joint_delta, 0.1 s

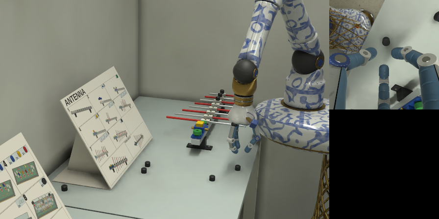R joints -53 28 10 121 -9 32 70, 240 339 77, 0 -1 -100, 100 -1 0, 27, tips 0 -22 147, 19 11 146, -19 10 146. Torso joints 594. Base. Camera 80 1830 713, 25 -91 -33, -96 -27 2

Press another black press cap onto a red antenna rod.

R488547487491488461510499i500500500m500500500 B500500500
